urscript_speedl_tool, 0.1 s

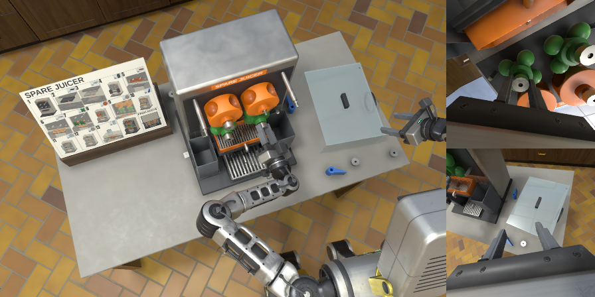R 540 1094 465, -46 76 45, 70 0 71, 60. L 133 1144 469, -32 0 95, -73 -63 -25, 30. Base. Camera 1430, 0 95 33, 100 0 0

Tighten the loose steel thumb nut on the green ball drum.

speedl(in_tool([0.000, 0.000, 0.000, 0.00, 0.00, 0.00]), a=5) # right
rq_move(116) # right
speedl(in_tool([-0.002, 0.002, 0.000, -0.02, -0.02, 1.28]), a=5) # left
rq_move(207) # left
set_base([0.000, 0.000, 0.00])
